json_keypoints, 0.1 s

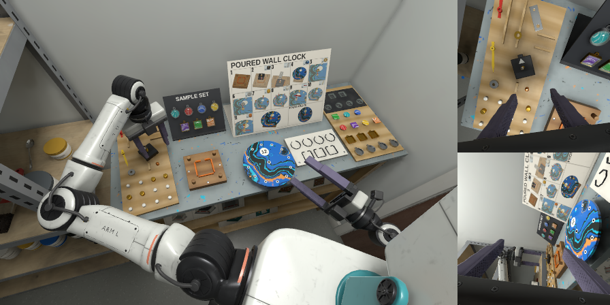R 382 83 172, 38 93 0, 0 0 -100, 128. L 327 570 103, -1 -2 -100, 89 -45 0, 72. Base. Camera 23 207 744, 51 16 -85, 36 -93 4
{"right": {"points": [336.7, -27.8, 171.8, 382.1, 83.1, 246.2, 382.3, 83.4, 98.2]}, "left": {"points": [328.0, 572.2, 223.1, 368.5, 549.2, 103.3, 286.4, 590.9, 103.0]}, "base": [0.0, 0.0, 0.000]}

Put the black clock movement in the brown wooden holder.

{"left": {"points": [335.8, 619.8, 212.2, 379.0, 602.8, 92.3, 293.3, 636.4, 92.0]}}
